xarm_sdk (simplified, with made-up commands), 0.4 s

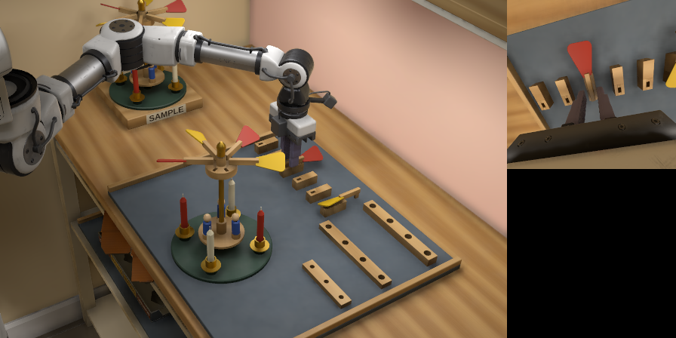R 813 -40 55, 0 0 -100, 1 -100 0, 21. Base. Camera 69 -1061 973, 43 67 -60, 85 -52 2
arm.set_servo_cartesian([813.0, -40.4, 55.4, 179.9, 0.0, 0.6])
arm.set_gripper_position(162)
base.move(0.0, 0.0, 0.0)

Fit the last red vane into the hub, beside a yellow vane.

arm.set_servo_cartesian([813.1, -40.8, 48.0, 179.9, -0.1, 0.6])
base.move(-0.2, 0.0, 0.0)
